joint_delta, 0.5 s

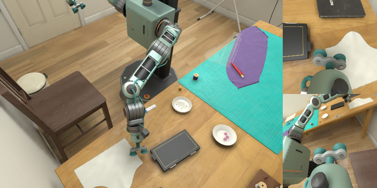R joints 141 45 65 98 12 -61 118, 474 -95 308, -11 85 -52, 99 4 -14, 40. L joints 116 29 14 38 48 -25 172, 703 658 49, 33 53 -78, 87 -48 4, 40. Torso joints 398. Camera 907 901 841, -42 -47 -78, -75 67 0

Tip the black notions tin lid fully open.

R500500500501500501500500 L422516582388529451414500
